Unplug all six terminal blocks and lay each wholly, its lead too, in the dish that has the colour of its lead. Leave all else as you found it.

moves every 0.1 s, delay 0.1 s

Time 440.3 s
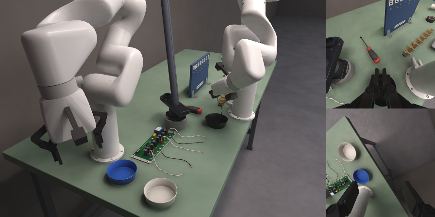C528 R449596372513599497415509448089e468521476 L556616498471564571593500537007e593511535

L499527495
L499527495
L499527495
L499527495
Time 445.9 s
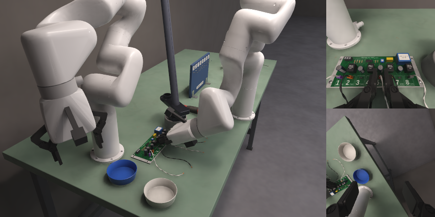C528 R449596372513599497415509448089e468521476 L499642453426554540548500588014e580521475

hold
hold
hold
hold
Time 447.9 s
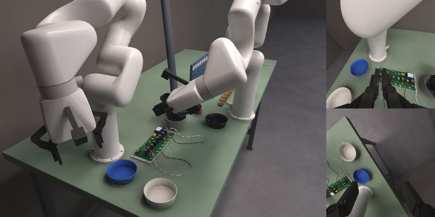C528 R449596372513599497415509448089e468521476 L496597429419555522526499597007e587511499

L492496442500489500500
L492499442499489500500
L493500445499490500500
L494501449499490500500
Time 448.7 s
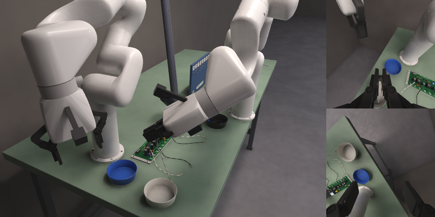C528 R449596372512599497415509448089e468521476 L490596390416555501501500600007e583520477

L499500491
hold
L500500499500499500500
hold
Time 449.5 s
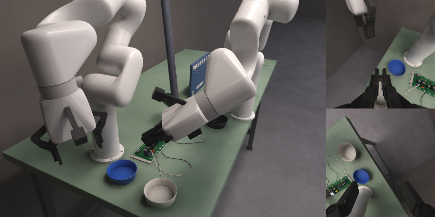C528 R449596372513599497415509448089e468521476 L490596387416555499499500600007e583521474

hold
hold
hold
hold
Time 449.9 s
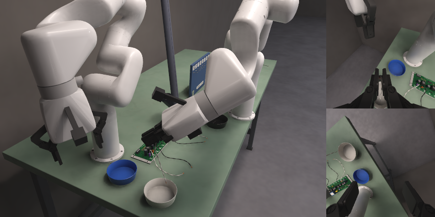C528 R449596372513599497415509448089e468521476 L490596387416555499499500600007e583521474

hold
hold
hold
hold
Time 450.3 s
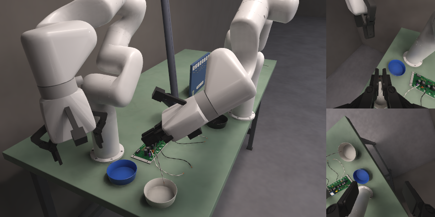C528 R449596372513599497415509448089e468521476 L490596387416555499499500600007e583521474

hold
L499508498
L498517497
L498527496e494510488
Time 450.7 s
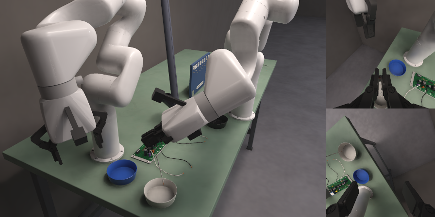C528 R449596372513599497415509448089e468521476 L489597386417555499499500600007e583522474

L498528495
L500530496
L501531499
L503528499
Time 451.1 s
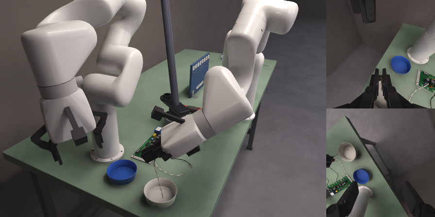C528 R449596372513599497415509448089e468521476 L489609385416555499499500600007e581526469

L506528499
L508527497
L508527498
L508526498
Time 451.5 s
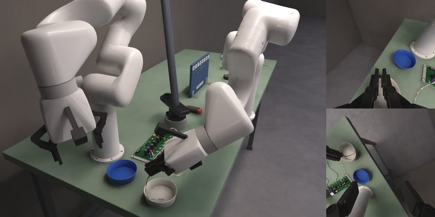C528 R449596372513599497415509448089e468521476 L491620384416555499499500600007e581530464

L509527497
L508527497
L506527498
L504526499
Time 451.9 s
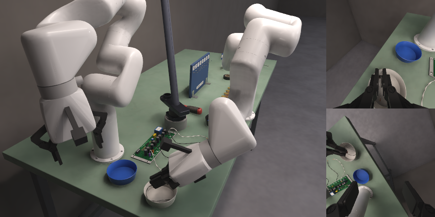C528 R449596372513599497415509448089e468521476 L494631383416555499499500600007e581535459

L503525499
L501522499
L500517500
L500510501
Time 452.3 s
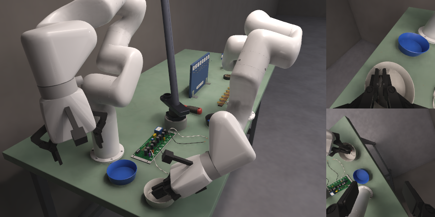C528 R449596372513599497415509448089e468521476 L495641383416555499499500600007e581540455

L500503500
hold
hold
L500500500500500500510
L500500500500500500509
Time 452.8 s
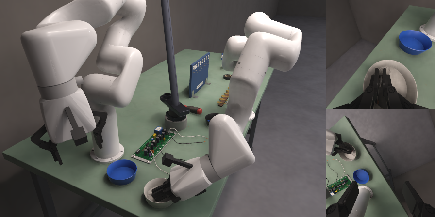C528 R449596372513599497415509448089e468521476 L495642383416555499499500600007e581541454

hold
hold
L500495500
L500485500500501500500e498492507
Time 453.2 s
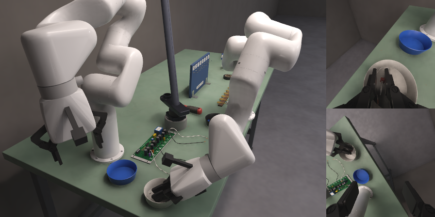C528 R449596372513599497415509448089e468521476 L495642383416555499499500600016e581541454

L499470502500502501500e499484512
L499458507500503500500
L497460519500506500500
L494472534500511500500
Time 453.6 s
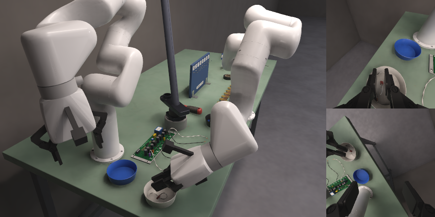C528 R449596372513599497415509448089e468521476 L495630385416555501501500600016e581535459

L492489549501515500500
L491496556500516500500
L490498558500516500500
L491501559500516500500
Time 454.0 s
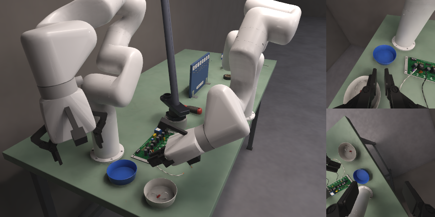C528 R449596372513599497415509448089e468521476 L492624404418555517520501598016e582528466

L491501557500516500500
L492502553501516500500
L494507544501513500500
L496516532500509500500
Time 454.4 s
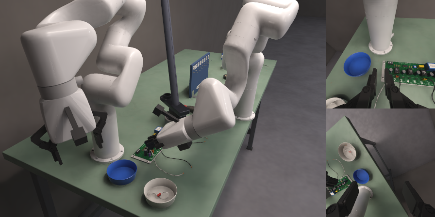C528 R449596372513599497415509448089e468521476 L489625426423555534540500591016e582524471

L497523521500506500500
L498526509
L500525502e493512487
L500522500500501500500
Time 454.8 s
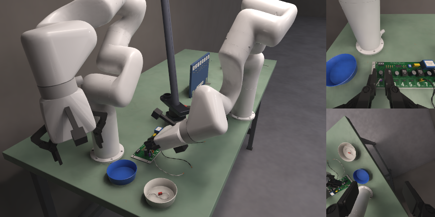C528 R449596372513599497415509448089e468521476 L488634433426555539547500588016e580526469

L499518500
L500516499
L501512500
hold
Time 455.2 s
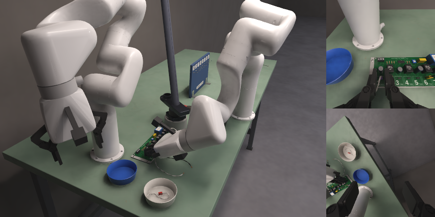C528 R449596372513599497415509448089e468521476 L488641433426554540548500588016e578530465

hold
hold
L500500500500500500484
hold
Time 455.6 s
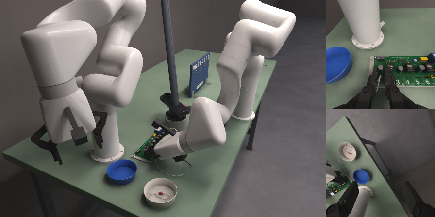C528 R449596372513599497415509448089e468521476 L488642433426555540548500588016e578531464

hold
hold
hold
hold
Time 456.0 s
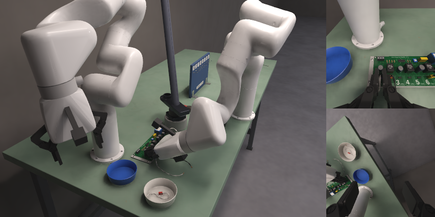C528 R449596372513599497415509448089e468521476 L488642433426554540548500588008e578531464

L500499500
L500494499
L500488499
L500478499
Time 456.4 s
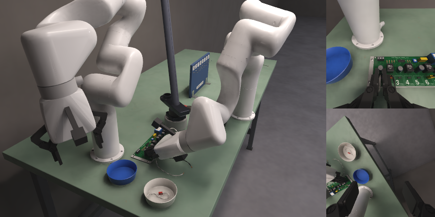C528 R449596372513599497415509448089e468521476 L488641433426555540548500588007e578531464

L500471498500499500500
L500464496501497500500
L500455491500495500500
L500449487500494500500
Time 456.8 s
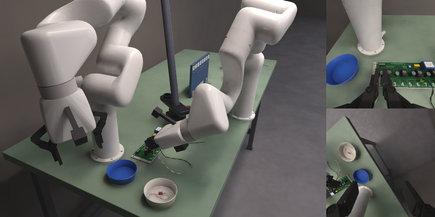C528 R449596372513599497415509448089e468521476 L488629431425554537545500589007e580525470

L500449487501493500500
L501450482501492500500
L501452476500492500500
L502459467500490500500
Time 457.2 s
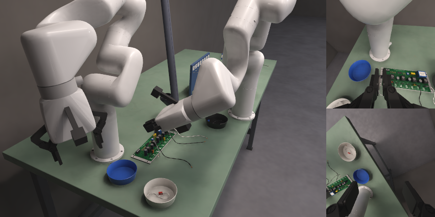C528 R449596372513599497415509448089e468521476 L488608425422555530535500594007e583517481

L502467457500487500500
L502478451500486500500
L502488450500486501500
L503496451500486501500
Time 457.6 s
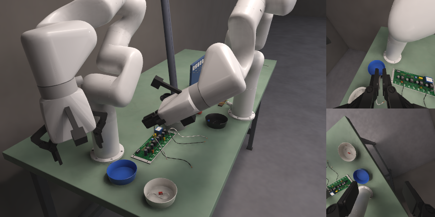C528 R449596372513599497415509448089e468521476 L489596408418555516519500598007e585516483

L503498456499487500500
L501499464499490500500
L500500471499492500500
L501501479500494500500
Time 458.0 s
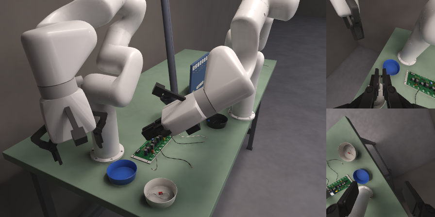C528 R449596372513599497415509448089e468521476 L489595392416555503504500600007e584520477

L500500487500496500500
L500500493
L500501498
hold
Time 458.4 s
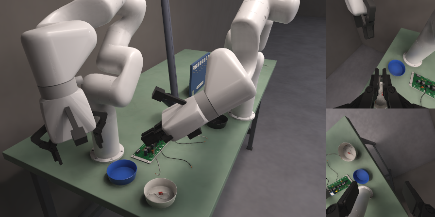C528 R449596372513599497415509448089e468521476 L490596387416555499499500600007e583521474

hold
hold
hold
hold
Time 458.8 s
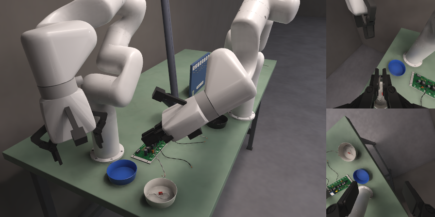C528 R449596372513599497415509448089e468521476 L490596387416555499499500600007e583521474

hold
hold
hold
hold
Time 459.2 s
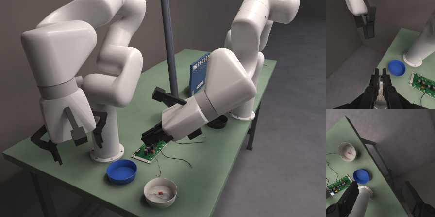C528 R449596372513599497415509448089e468521476 L490596387416555499499500600007e583521474

hold
hold
hold
hold
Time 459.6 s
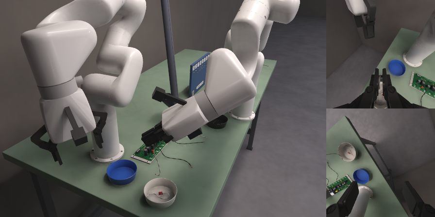C528 R449596372513599497415509448089e468521476 L490596387416555499499500600007e583521474

hold
hold
hold
hold
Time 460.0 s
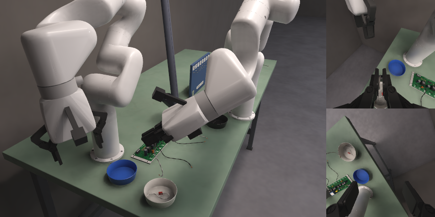C528 R449596372513599497415509448089e468521476 L490596387416555499499500600007e583521474

hold
hold
hold
hold
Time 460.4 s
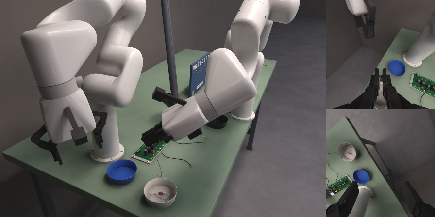C528 R449596372513599497415509448089e468521476 L490596387416555499499500600007e583521474

hold
hold
hold
hold
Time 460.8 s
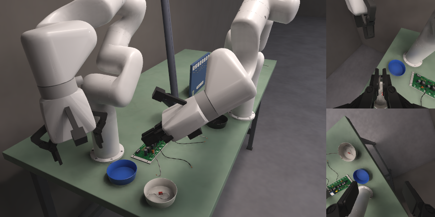C528 R449596372513599497415509448089e468521476 L490596387416555499499500600007e583521474

hold
hold
hold
hold
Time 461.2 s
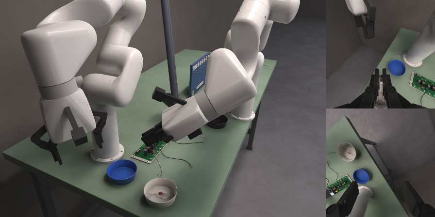C528 R449596372513599497415509448089e468521476 L490596387416555499499500600007e583521474

hold
hold
L502508501
L503516502e497502498
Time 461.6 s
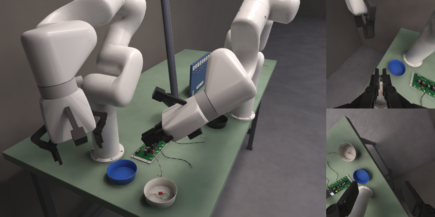C528 R449596372513599497415509448089e468521476 L490596387416555499499500600007e583521474

L505526503
L505528503
L504530503
L503530502
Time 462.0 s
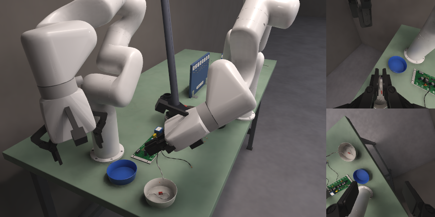C528 R449596372513599497415509448089e468521476 L492606388416555499499500600007e583523472

L501528502
L502528502
L503527502
L504527502
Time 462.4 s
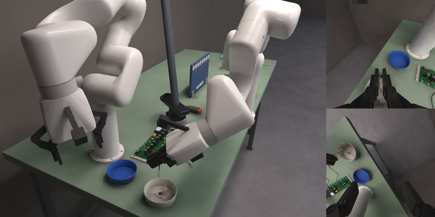C528 R449596372513599497415509448089e468521476 L492617389416555499499500600007e582526468

L503527503
L504527503
L503526502
L503526502
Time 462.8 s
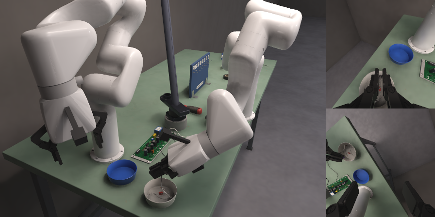C528 R449596372513599497415509448089e468521476 L494628390416555499499500600007e582530463

L502526502
L501525501
L500521500
L500516500
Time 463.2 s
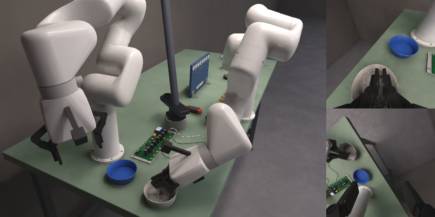C528 R449596372513599497415509448089e468521476 L495638390416555499499500600007e582535459

L500510500
hold
hold
hold
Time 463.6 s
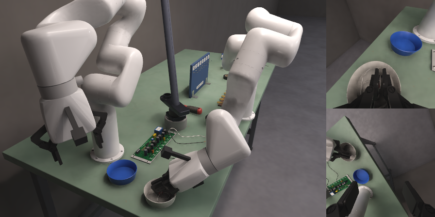C528 R449596372513599497415509448089e468521476 L495642390416554499499500600007e582538457

hold
L500500500500500500510
L500500500500500500509
hold
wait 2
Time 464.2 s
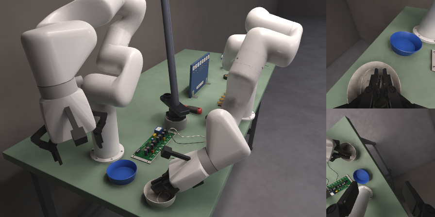C528 R449596372513599497415509448089e468521476 L495642390416555499499500600012e582538457

hold
L500494500
L500485500500501500500
L500472502500502500500
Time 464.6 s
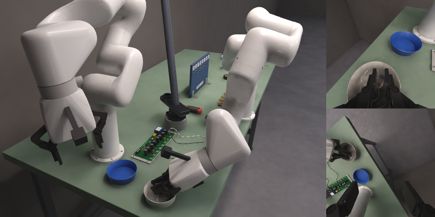C528 R449596372513599497415509448089e468521476 L495641390416555499499500600016e582537457

L500462507500503500500
L498462518500506500500
L496473533500511500500e500479522
L496489548501515500500
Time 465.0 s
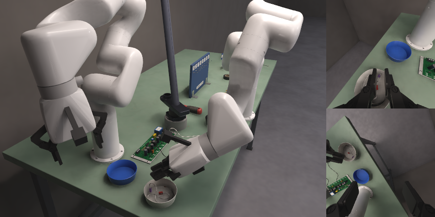C528 R449596372513599497415509448089e468521476 L494627393416554502503501600016e583530464

L495495553500516500500
L495498556500516500500
L494500559500516500500
L496501555500516500500
